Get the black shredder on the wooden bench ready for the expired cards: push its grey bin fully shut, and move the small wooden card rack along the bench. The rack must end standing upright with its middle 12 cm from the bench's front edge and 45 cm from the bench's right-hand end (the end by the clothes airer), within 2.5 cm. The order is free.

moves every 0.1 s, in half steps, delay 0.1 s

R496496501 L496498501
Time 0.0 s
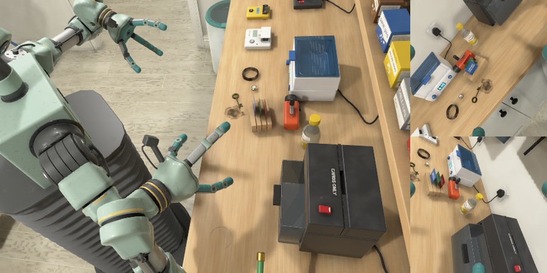C554 R484639341559530575580484443142t500418647i571541647m429541647e453690283 L441648443577546455445511417142t500582647i571459647m429459647e365664514

R496492501 L496492501
R496478501e502480499 L496478501e500482500
R496458499e502462499 L496458501e502464499
R496440499e502442499 L498440499e502444499
R496430499e502434499 L496430499e502436499
R496432501e500436500 L496432499e500436500
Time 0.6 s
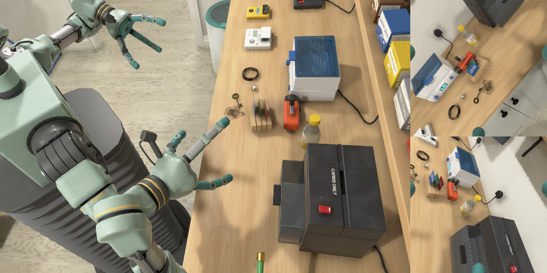C554 R484634341559530575580484443142t500418647i571541647m429541647e453684283 L441643443577546455445511417142t500582647i571459647m429459647e366660514

R496442501e497446503 L496442501e496446499
R496460501e493466506 L496462501e496462499
hold
hold
hold
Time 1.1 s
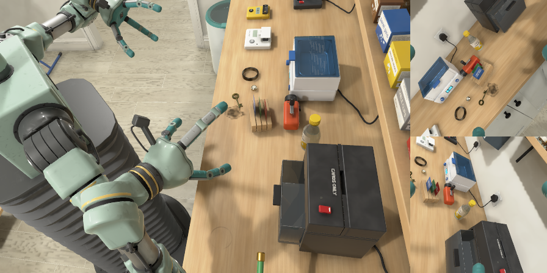C554 R484624341559530575580484443142t500418647i571541647m429541647e453675283 L441633443577546455445511417142t500582647i571459647m429459647e365650514

hold
hold
hold
hold
Rt500494497i505503497m495503497
Rt500485491i514508492m486508492
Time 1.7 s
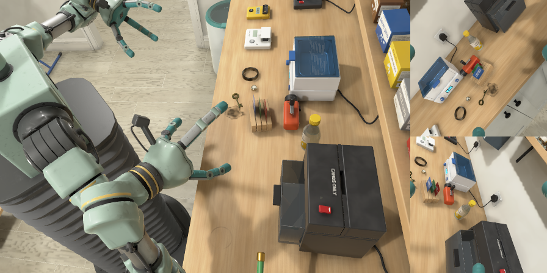C554 R484624341559530575580484443142t500418647i571541647m429541647e453675283 L441633443577546455445511417142t500582647i571459647m429459647e365650514

Rt500478485i521512486m479512486
Rt500479483i520512484m480512484
hold
hold
hold
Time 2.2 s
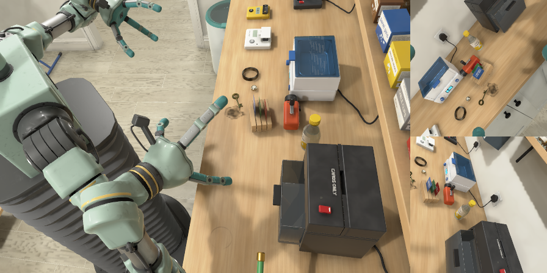C554 R484624341559530575580484443142t500393629i593554631m407554631e453675283 L441633443577546455445511417142t500582647i571459647m429459647e365650514

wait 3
R495496504500498500500
R494496508500496500500
R492494515501492498500e500500500
R489494520501488498500e498502499
R486492525504486499500e498502499
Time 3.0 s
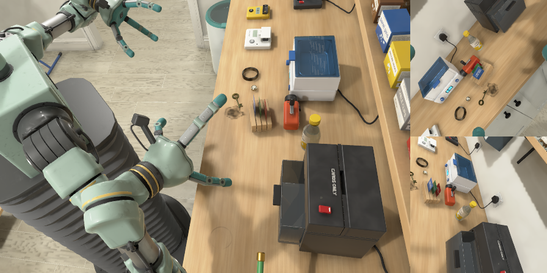C554 R484624342558530576581484444142t500392628i595555629m405555629e453674283 L441633443577546455445511417142t500582647i571459647m429459647e365650514

R482490530506482498500e498500501
R480488537508478500500e498500501
R475486541508476500500e500502500
R470484546511472501500e500500500
R465482550513470502500e500500500
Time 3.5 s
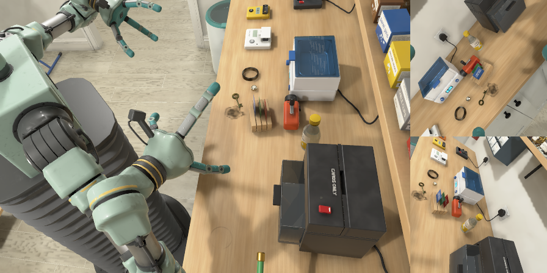C554 R481623348549527583587485454142t500392628i595555629m405555629e452675283 L441633443577546455445511417142t500582647i571459647m429459647e365650514

R461478551518466503500e496502499
R455476553521462506500e496502499
R451470552524460512500e498502499
R444466552527458515500e498502501
R441458549531458520500e500502500
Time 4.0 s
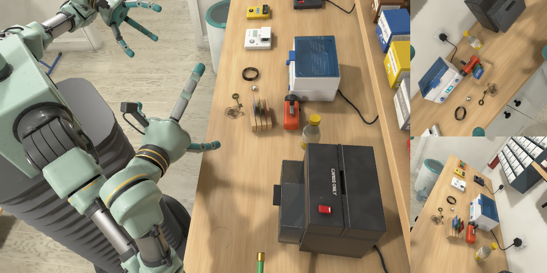C554 R474619358528518594596492473142t500392628i595555629m405555629e452675282 L441633443577546455445511417142t500582647i571459647m429459647e365650514

R440452545536456525500e496504501
R442444538540456530500e496504499
R446438530542456538500e496504499
R454432520545458545500e496504499
R464424513547458553500e496504501
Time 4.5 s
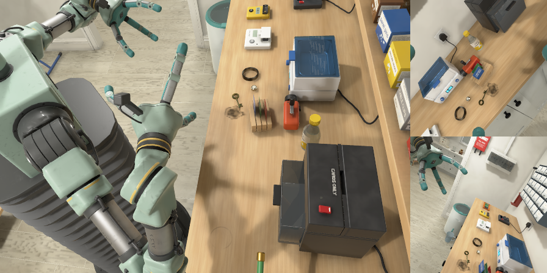C554 R462609367498497600599512502142t500392628i595555629m405555629e451675282 L441633443577546455445511417142t500582647i571459647m429459647e365650514

R476420505549460561500e496504501
R494418500549462567500e499502502
R515420494549464573500e498502501
R539424491549468579500e500502500
R564434490544472587500e500500500
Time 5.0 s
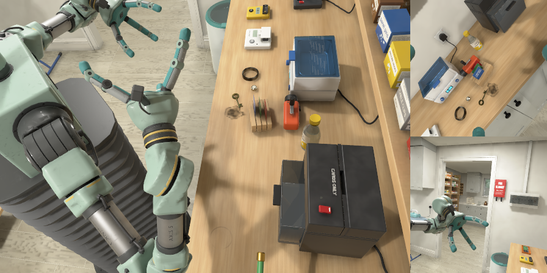C554 R458594368481461590583543536142t500392628i595555629m405555629e451675282 L441633443577546455445511417142t500582647i571459647m429459647e365650514

R587450491541476596500e498500501
R609470495536480602500e498500499
R628496502532484607500e498500499
R645528509527488611500e500502500
R654562519519492615500e500502500
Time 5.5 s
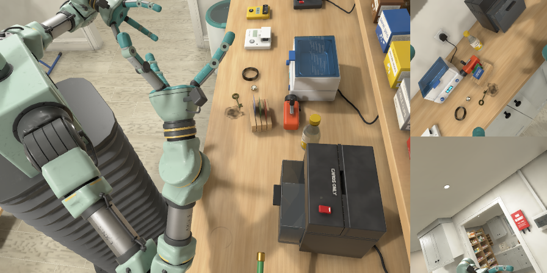C554 R476584366502432573538568563142t500392628i595555629m405555629e450675281 L441633443577546455445511417142t500582647i571459647m429459647e365650514

R654596527512496619500e499500498
R648632535505498622500e499498498
R631666542496500622500e497498497
R611694544490502620500e498498499
R584718544481504618500e499498498
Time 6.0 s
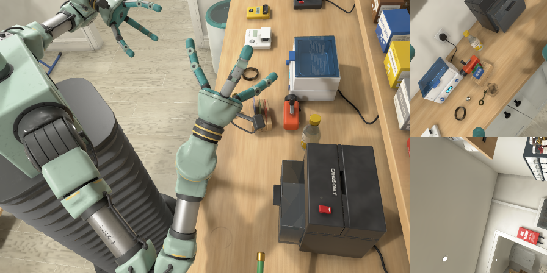C554 R507603371550446568478568570142t500392628i595555629m405555629e450676281 L441633443577546455445511417142t500582647i571459647m429459647e365650514

R555732538473506612500e499498498
R526728526465510600500e502500499
R505702511456512578500e503502503
R493670496450514557500e507504508
R485640486445514539500e508506512
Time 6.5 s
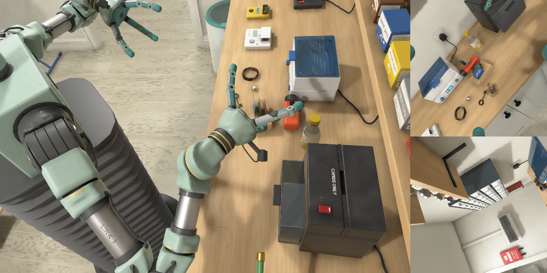C554 R520647378572504569438547563142t500392628i595555629m405555629e448676281 L441633443577546455445511417142t500582647i571459647m429459647e365650514

R481620478443514527500e509508516
R478606473442512521500e510510518
R474596468442508517500e510510518
R471588465442506517500e511510516
R470578463446504514500e509510516
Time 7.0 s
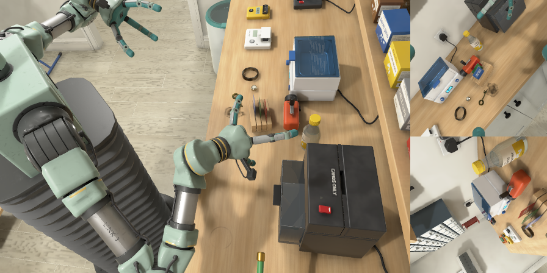C554 R517674374573542554432554549142t500392628i595555629m405555629e449678283 L441633443577546455445511417142t500582647i571459647m429459647e365649514

R470568461447502511500e509510516 L498496499
R470560461449500511500e507510517
R470552461450498508500e507510517
R473544464454498507500e507510517
R475536466457496504500e506508515
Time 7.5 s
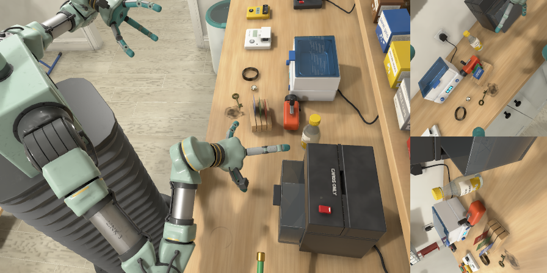C554 R511689366569564534428562529142t500392628i595555629m405555629e450680286 L441633443577546455445511417142t500582647i571459647m429459647e365649514

R476528468459496504500e508508514
R478522469463494503500e506508513
R481518470466494504500e506508513
R484514474470496503500e505508511
R485510477473496502500e505506511
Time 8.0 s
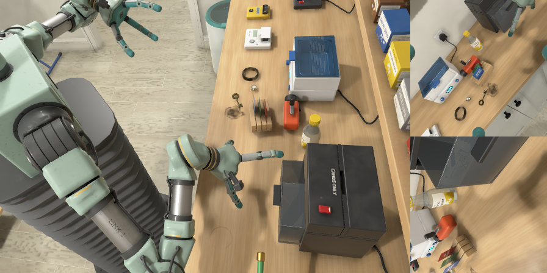C554 R507695359566573518425566509142t500392628i595555629m405555629e450682287 L441633443577546455445511417142t500582647i571459647m429459647e365649514

R486508481477496500500e505506511
R489504484481496499500e505506509
R492504486484496501500e504504507
R493502490487496500500e502502508
R496500493492498500500e502502506
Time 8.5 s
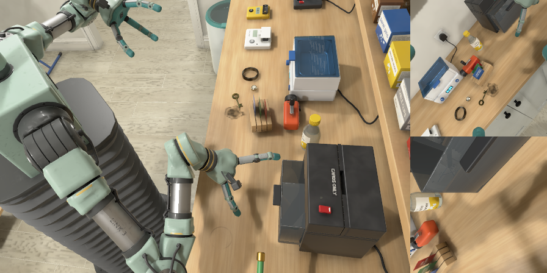C554 R505697355565575508425566497142t500392628i595555629m405555629e451683289 L441633443577546455445511417142t500582647i571459647m429459647e365650514

R494498495
hold
R498498499498500501500
hold
hold
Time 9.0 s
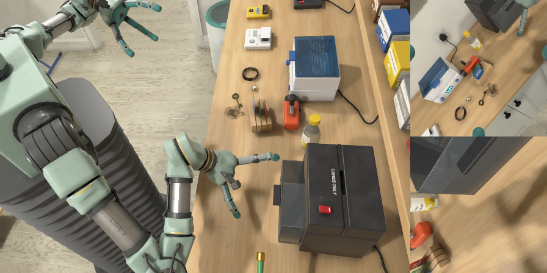C554 R504698354565576506425565494142t500392628i595555629m405555629e450683289 L441633443577546455445511417142t500582647i571459647m429459647e365649514

R498496499
hold
R496502499t500508507i493495505m507495505
R494518500t500513511i489493508m511493508
R492534500499500498500i489493508m511493508
R490548501t500512509i490494508m510494508
R489552499t500503502i495497504m505497504e460528497
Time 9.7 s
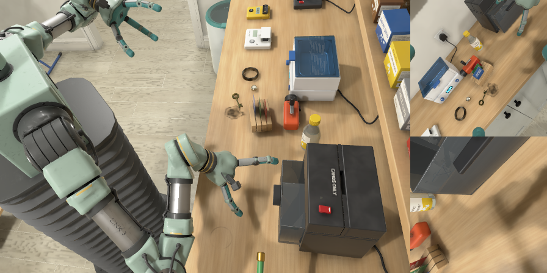C554 R504700354565576506425565493142t500403637i586549636m414549636e449684289 L441633443577546455445511417142t500582647i571459647m429459647e365649514

R491556498t500506503i490494506m510494506e462526497
R499552496t500501501i498499502m502499502e467518495
R509546495t500503502i497499502m503499502e479510494
R521536494t500502502i500500501
R534520494t500507503i489494505m511494505
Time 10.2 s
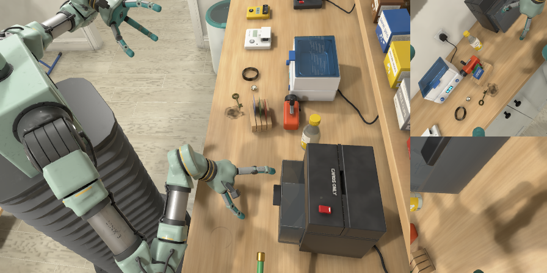C554 R504711354565575505425566493142t500409641i578545642m422545642e442688288 L441633443577546455445511417142t500582647i571459647m429459647e365649514

R543508491t500520507i471483509m529483509
R555500490t500503501i496497502m503498502
R559498489t500496499i507504497m493504497
R557496489t500487495i517510494m484509494
R547496490t500490496
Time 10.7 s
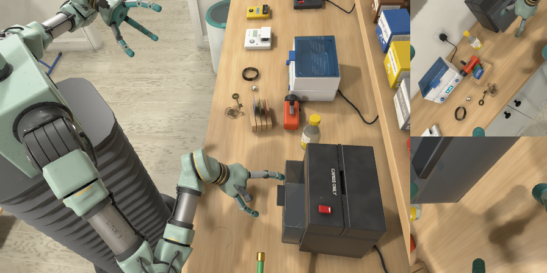C554 R513714352565575505425566493141t500419646i567538647m433539647e445685287 L441633443577546455445511417142t500582647i571459647m429459647e365649514

R538496493t500492497
R527496494t500495497m498501499
R520496496
R513496496t500500499
R512496497
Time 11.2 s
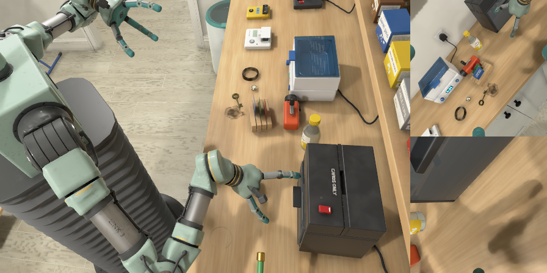C554 R520714351565575505425566493142t500408641i577544643m424544643e448682287 L441633443577546455445511417142t500582647i571459647m429459647e365649514

R510496497t500501501
R508496498t500502501
R506498498t500502501
Rt500501501
Rt500501501
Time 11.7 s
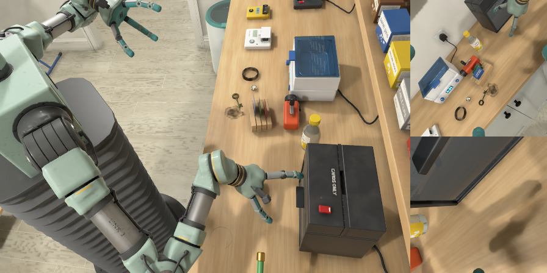C554 R522713350566575506425566493142t500410642i577544643m424544643e449682287 L441633443577546455445511417142t500582647i571459647m429459647e365649514

hold
R501502498501500502500
hold
hold
R501500498
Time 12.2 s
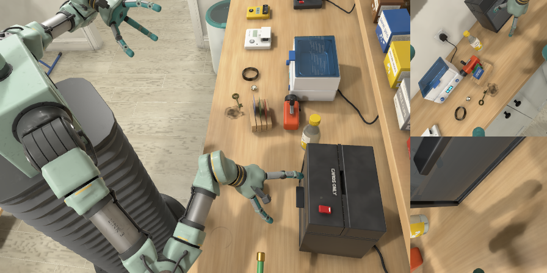C554 R523713351567574506426567493142t500411643i577544643m424544643e449682287 L441633443577546455445511417142t500582647i571459647m429459647e365649514

R493498506e501512512
R479496521
R464494548501504504500t500500501
R452488583
R450482613501506502500t500501500e518576626
R452478635e518582659
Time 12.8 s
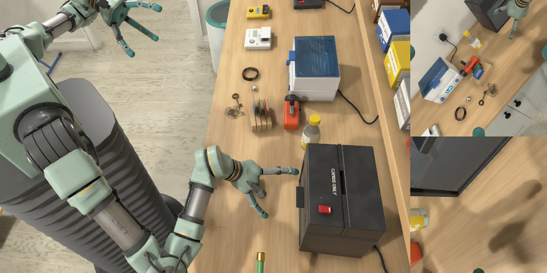C554 R519713356566575505425566494142t500411643i577544643m424544643e450687292 L441633443577546455445511417142t500582647i571459647m429459647e365649514

R460476645500504500500t500500499
R466474652500504500500
R470474653500504500500
R473474654500504500500
R474474654500504500500
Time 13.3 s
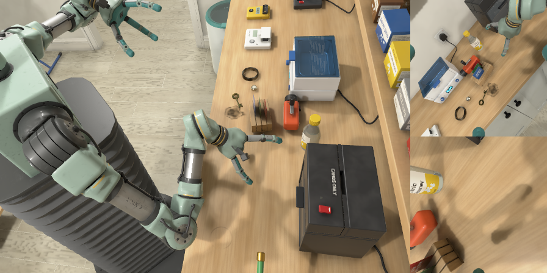C554 R512710383565576503424565497142t500412643i577544643m424544643e452701325 L441633443577546455445511417142t500582647i571459647m429459647e365649514

R476474653500504500500
R478474650
R477474649500504500500
R478476638
R481480620
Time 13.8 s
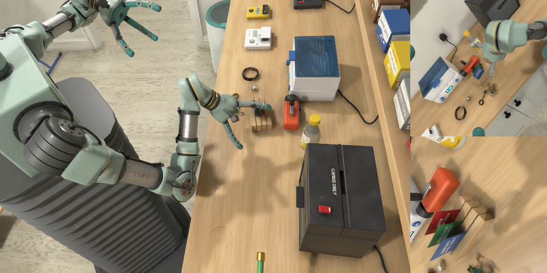C554 R508705413565576501424565498142t500412643i577544643m424544643e451702358 L441633443577546455445511417142t500582647i571459647m429459647e365649514

R487484589
R493490552
hold
hold
hold
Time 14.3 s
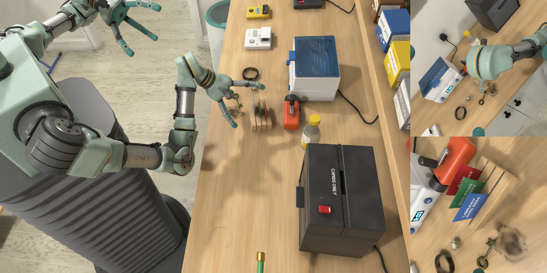C554 R505703431565576500424565499142t500412643i577544643m424544643e450697374 L441633443577546455445511417142t500582647i571459647m429459647e365649514

hold
hold
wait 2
R496494495
hold
hold
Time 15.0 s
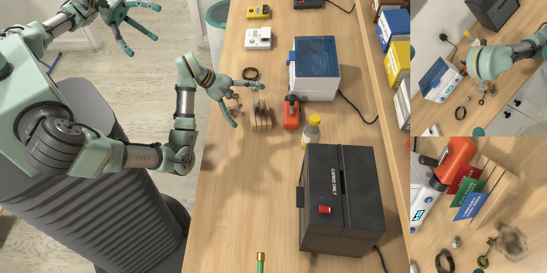C554 R505703431565576501424565499142t500412643i577544643m424544643e451697374 L441633443577546455445511417142t500582647i571459647m429459647e365649514

hold
hold
R516508497500502500500
R535518498
R560532499
R577540498501500498500
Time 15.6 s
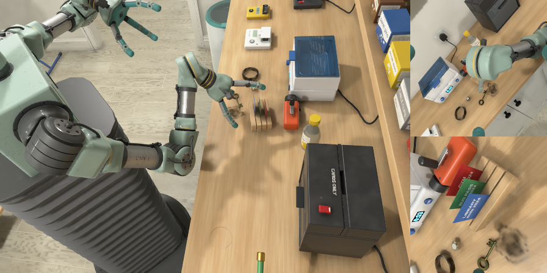C554 R507704431565576500424565499142t500412643i577544643m424544643e452696373 L441633443577546455445511417142t500582647i571459647m429459647e365649514

R582548496
R578550496t500504503i496498503m502499502
R563544496t500505503m503498502
R547534497i496498502m504498502
R526520496500500500500t500503501i493496503m505497502
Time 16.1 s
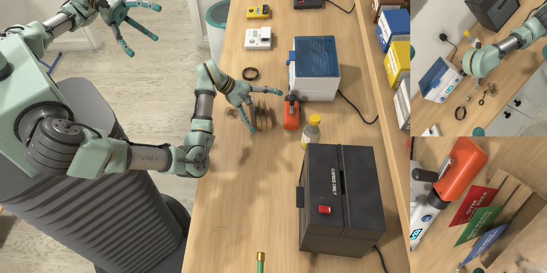C554 R521713431565576500424565500142t500415645i575543645m425543644e463690366 L441633443577546455445511417142t500582647i571459647m429459647e365649514

R513508496t500501500i499499500m501499501
Rt500502501i495497502m505497503
R499498498i497498500m506497501
Rt500510501i490494500m510495501
Rt500513500i501501499m500501500
